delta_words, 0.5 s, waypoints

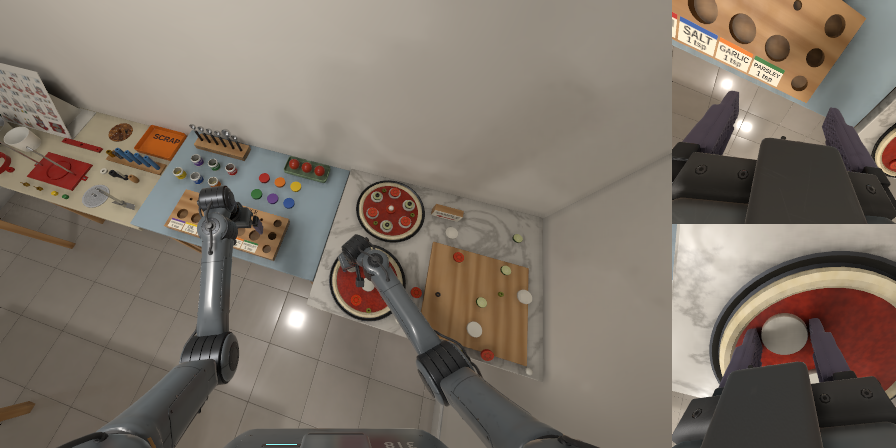R 60 918 206, 0 100 0, 94 0 35, 54. L -303 775 293, 0 100 0, 100 0 0, 94. Base. Head 0 68. Camera 1782, 0 93 37, 100 0 0

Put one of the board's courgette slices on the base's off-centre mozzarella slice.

R right 39 up 33 near 11 cw 6 close 9 B500500500
